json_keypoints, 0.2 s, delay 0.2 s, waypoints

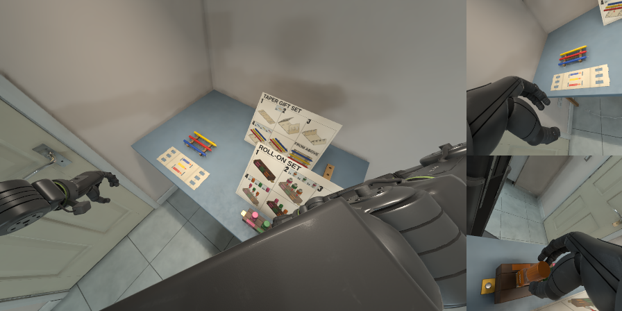R 144 -231 96, 0 -1 -100, 16 99 -1, 33, tips 12 17 105, 20 62 105, 5 62 105, -8 33 56, -18 33 50. L 423 241 320, 0 0 -100, -94 33 0, 36, tips 13 -15 104, 20 -63 105, 6 -63 105, -8 -34 55, -18 -32 50. Base. Camera 119 -28 759, 53 -22 -82, -38 -92 0
{"right": {"points": [143.9, -230.4, 216.1, 140.1, -257.3, 96.3, 148.3, -205.4, 95.9], "thumb": [12.4, 16.5, 104.6], "index": [20.2, 61.6, 105.1], "middle": [5.0, 61.7, 105.0], "ring": [-8.0, 33.4, 55.6], "little": [-18.3, 32.7, 49.8]}, "left": {"points": [423.4, 240.9, 439.8, 397.1, 250.4, 319.8, 449.7, 231.7, 319.8], "thumb": [12.6, -15.0, 104.3], "index": [20.0, -63.5, 105.3], "middle": [5.7, -63.4, 105.3], "ring": [-8.3, -33.9, 55.3], "little": [-17.9, -32.5, 49.8]}, "base": [0.0, 0.0, 0.000]}

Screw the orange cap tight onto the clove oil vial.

{"right": {"points": [144.4, -231.0, 217.1, 158.5, -252.6, 96.9, 129.1, -208.7, 97.2], "thumb": [13.3, 16.0, 104.2], "index": [20.2, 62.3, 104.9], "middle": [5.9, 61.7, 105.7], "ring": [-8.0, 33.7, 55.0], "little": [-18.1, 32.7, 49.8]}, "left": {"points": [422.9, 240.6, 439.9, 396.7, 250.2, 320.0, 449.2, 231.7, 319.9], "thumb": [12.7, -14.6, 104.3], "ring": [-8.4, -33.8, 54.4], "little": [-17.3, -32.3, 49.5]}, "base": [0.5, 0.1, 0.000]}
